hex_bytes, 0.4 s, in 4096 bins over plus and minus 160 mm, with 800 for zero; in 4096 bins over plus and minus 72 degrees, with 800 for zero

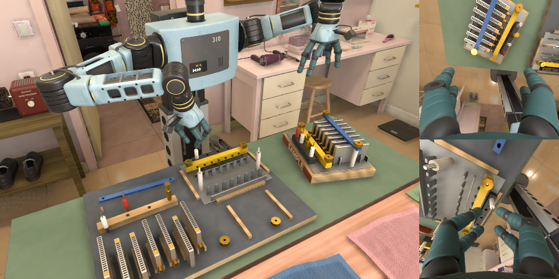R -58 473 714, 16 96 23, -79 -2 61, 22, tips 19 -19 131, 19 19 131, -19 17 131, -19 -17 130. L 343 315 875, 0 100 0, -85 0 -53, 112, tips 19 66 131, 19 -66 131, -19 -66 131, -19 66 131. Base. Camera 607, -2 56 83, 100 3 0

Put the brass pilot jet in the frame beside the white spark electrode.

CAF69968F80E7F57FDCD48008008008008008008008008008007F18068018067FF800800800000800800800800800800800800800800800800800800800
